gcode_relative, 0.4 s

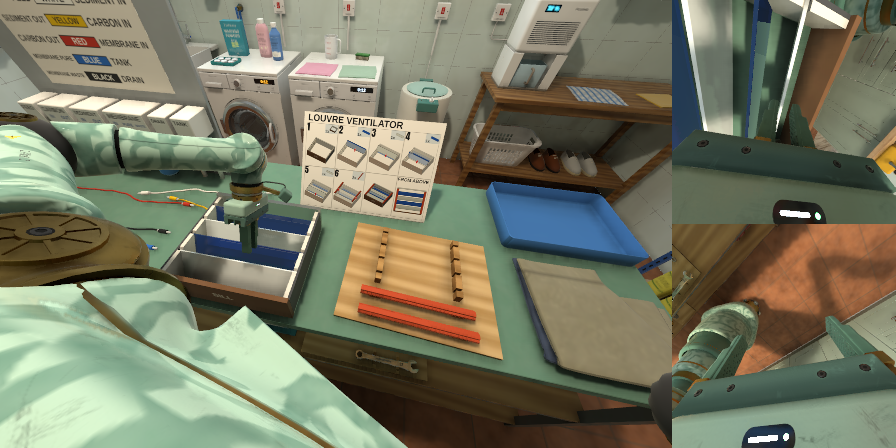R 258 -511 163, 0 0 -100, 0 -100 0, 110. L 269 415 121, -42 -20 -89, -81 -37 46, 17. Base. Head 37 49. Camera 123 47 586, 53 39 -75, 60 -80 0

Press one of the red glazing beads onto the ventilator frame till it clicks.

T2 G91 G1 X38.3 Y-87.5 Z4.8 A2.5 B-5.6 C-0.4 S20.3
